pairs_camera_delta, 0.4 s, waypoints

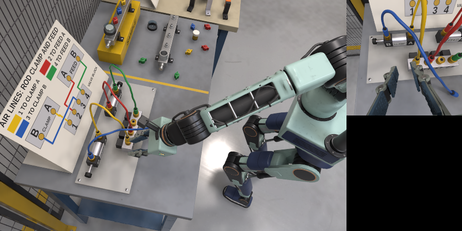R -122 98 882, -62 25 75, 6 -93 36, 32. Camera 936, 10 -50 -86

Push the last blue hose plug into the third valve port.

position x=+89 y=-38 z=+52 rotation rx=+22.4 ry=+6.6 rz=-16.4
